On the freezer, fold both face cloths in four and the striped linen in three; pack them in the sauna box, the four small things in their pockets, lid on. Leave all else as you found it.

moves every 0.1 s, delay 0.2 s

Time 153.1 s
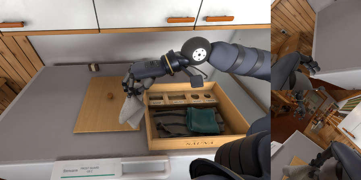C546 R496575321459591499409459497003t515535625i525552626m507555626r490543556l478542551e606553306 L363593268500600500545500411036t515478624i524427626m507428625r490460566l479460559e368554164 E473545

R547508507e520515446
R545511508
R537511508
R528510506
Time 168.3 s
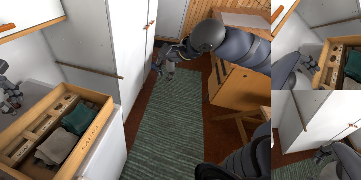C546 R526579347500600500460500592032t515523624i524570625m506571625r490540566l479539560e612553306 L407574307500600500541500409036t515478624i524427626m507428625r490460566l479460559e363550229 E476545

E641500
E642500
E631500
E607500
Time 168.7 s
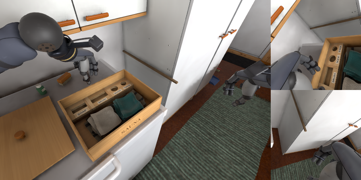C546 R585579312500600500517500599032t515523624i524570625m506571625r490540566l479539560e635553231 L464574344500600500484500401036t515478624i524427626m507428625r490460566l479460559e384550302 E509545

E574500
hold
hold
hold
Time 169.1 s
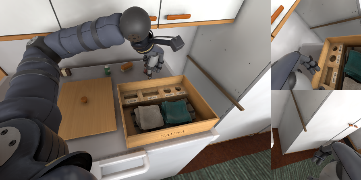C546 R612579268500600500556500583032t515523624i524570625m506571625r490540566l479539560e624553173 L514574347500600500445500417036t515478624i524427626m507428625r490460566l479460559e425550342 E534545

hold
hold
hold
hold
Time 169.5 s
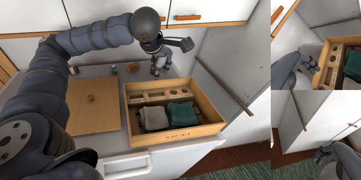C546 R614579261500600500561500579032t515523624i524570625m506571625r490540566l479539560e620553166 L521574345500600500440500420036t515478624i524427626m507428625r490460566l479460559e431550346 E537545

L497505510502501502500t500508500i500493500m500492500
L494511522504502504500t500516500i500484500m500484500
L490517534505503506500t500523500i500478500m500477500
L487520542507503507500t500525499i499479500m500475500
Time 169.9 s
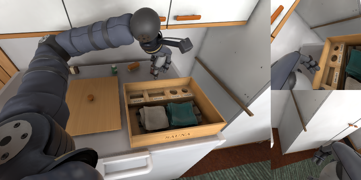C546 R614579261500600500561500579032t515523624i524570625m506571625r490540566l479539560e620553166 L521574347499600501439500421040t515480624i524426626m507426625r490460566l479460559e431551346 E537545

L486522546508503507500t500519499i499485499m500482500
L486522546508504507500i500491498
L487522546508504508500
L488522546509504508500
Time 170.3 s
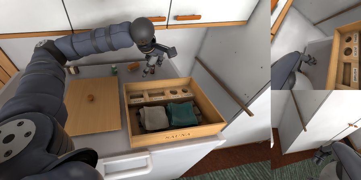C546 R614579261500600500561500579032t515523624i524570625m506571625r490540566l479539560e620553166 L516582365489599511436501423096t515509624i523398626m507397626r490460566l479460559e426554344 E537545

L488522546509504508500e497504499
L487522546508504508500e500501500
L487521546508504507500
L487522546509504507500
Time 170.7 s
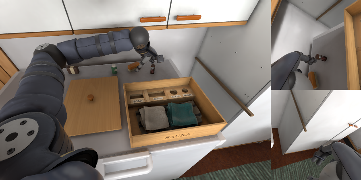C546 R614579261500600500561500579032t515523624i524570625m506571625r490540566l479539560e620553166 L509593389476594525430501428096t515512623i524397625m507394626r490460566l479460559e424557344 E537545

L487523546509504508500
L488522546509504508500
L488522546508504507500
L489522545508504507500
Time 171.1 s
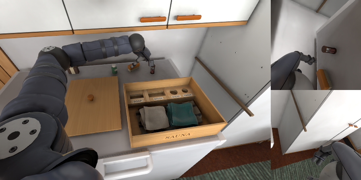C546 R614578261500600500561500579032t515523624i524570625m506571625r490540566l479539560e620553166 L503602411467587537426501433096t515512623i524397625m507394626r490460566l479460559e427560344 E537545

L488521545508503506500
L489520543506503504500
L491516535503502502500e518504504
L494511524e514500503
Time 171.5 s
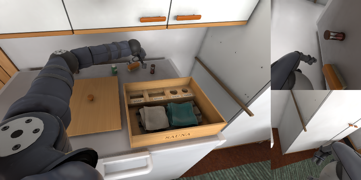C546 R614579261500600500561500579032t515523624i524570625m506571625r490540566l479539560e620553166 L497610429461579547423500436096t515512623i524397625m507394626r490460566l479460559e432564346 E537545

L498504511
hold
hold
L500500499501500500500
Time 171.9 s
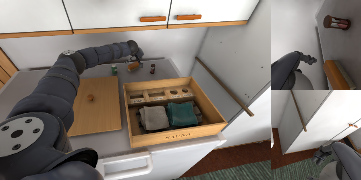C546 R614578261500600500561500579032t515523624i524570625m506571625r490540566l479539560e620553165 L494616441460577550422499438096t515512623i524397625m507394626r490460566l479460559e438565347 E537545

hold
hold
hold
hold
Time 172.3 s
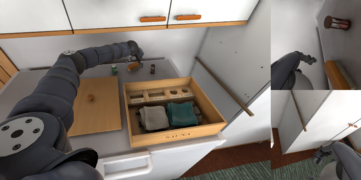C546 R614578261500600500561500579032t515523624i524570625m506571625r490540566l479539560e620553166 L494615441460576550422500438096t515512623i524397625m507394626r490460566l479460559e438565347 E537545

L500499497
L500498496
L500498496
hold
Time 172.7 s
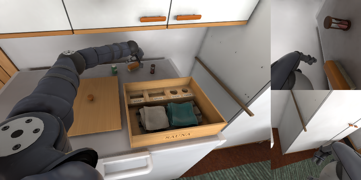C546 R614578261500600500561500579032t515523624i524570625m506571625r490540566l479539560e620553166 L494615441460576550422500438096t515512623i524397625m507394626r490460566l479460559e438565347 E537545

hold
hold
hold
hold
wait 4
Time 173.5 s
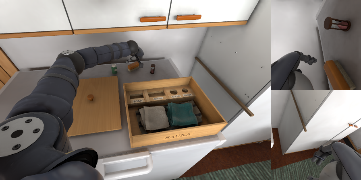C546 R614578261500600500561500579032t515523624i524570625m506571625r490540566l479539560e620553166 L494615440460576550422500438096t515512623i524397625m507394626r490460566l479460559e438565347 E537545

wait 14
L500508498
L501516497500499500500
L501521498
L500522499
L499520499
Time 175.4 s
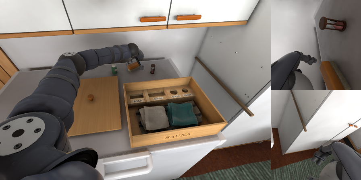C546 R614578261500600500561500579032t515523624i524570625m506571625r490540566l479539560e620553166 L495619440459577550422500437096t515512623i524397625m507394626r490460566l479460559e438567347 E537545

L500515499
L500509499
hold
hold
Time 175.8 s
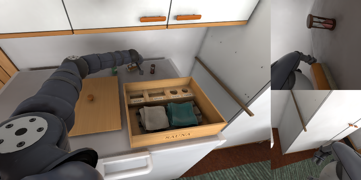C546 R614578261500600500561500579032t515523624i524570625m506571625r490540566l479539560e620553166 L495627440459577550422500437096t515513623i524397625m507394626r490460566l479460559e440570346 E537545

Li500497499
hold
Lt501499501
L499500499
L499500499t500499500
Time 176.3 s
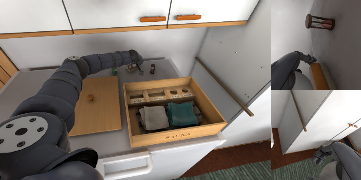C546 R614578261500600500561500579032t515523624i524570625m506571625r490540566l479539560e620553166 L495627440459577550422500437096t515513623i524395624m507394626r490460566l479460559e440571346 E537545

hold
hold
Li500501500
hold
Lt500491502i500506501m500505500
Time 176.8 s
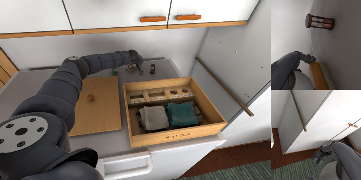C546 R614578261500600500561500579032t515523624i524570625m506571625r490540566l479539560e620553166 L495627440459577550422500437096t515512623i524394624m507394626r490460566l479460559e440571346 E537545

Li500509501
Lt500496501i500506501
Lt500502500i500499500m500504500
Li500497500m500505500
